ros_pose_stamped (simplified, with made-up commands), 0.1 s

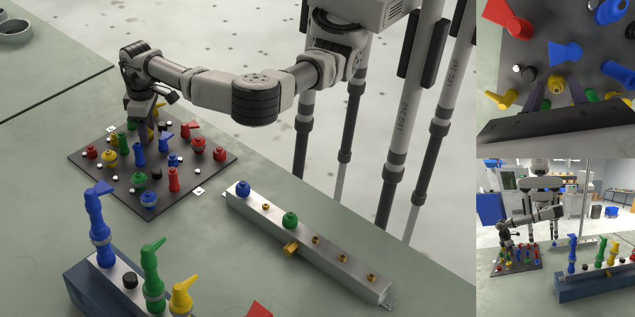R 598 -302 16, 1 1 -100, 81 58 1, 46. Base. Camera 1262 645 966, -54 -51 -67, -69 73 0
pose: {position: {x: 0.5976, y: -0.3022, z: 0.0164}, orientation: {x: 0.458, y: 0.889, z: 0.006, w: 0.001}}
gripper: {position: 0.0458}
base: {forward: 0.0000, left: 0.0000, turn_left: 0.000}

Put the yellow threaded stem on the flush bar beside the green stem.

pose: {position: {x: 0.5976, y: -0.3022, z: 0.0165}, orientation: {x: 0.458, y: 0.889, z: 0.006, w: 0.002}}
gripper: {position: 0.0058}
base: {forward: 0.0000, left: -0.0001, turn_left: 0.000}
